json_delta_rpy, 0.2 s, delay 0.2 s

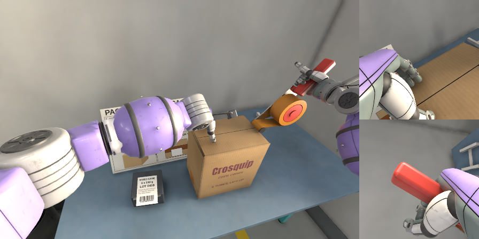R 579 -562 460, 92 31 25, 40 -73 -55, 0, tips 25 32 124, 21 34 97, 6 36 69, -10 37 69. L 528 -241 284, 0 -33 -94, -97 24 -8, 56, tips 17 -17 124, 21 -88 126, 4 -88 125, -12 -87 122. Base. Head -15 38. Camera 136 -22 681, 76 -20 -61, -26 -97 0

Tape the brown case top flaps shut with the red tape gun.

{"right": {"position": {"x": 1.2, "y": 16.7, "z": 10.6}, "rotation": {"roll": -5.5, "pitch": -0.1, "yaw": 0.0}, "thumb": {"thumb_x": -3.8, "thumb_y": 0.7, "thumb_z": 0.0}, "index": {"index_x": 0.3, "index_y": 1.2, "index_z": -0.9}}, "left": {"grip": 0.69}}
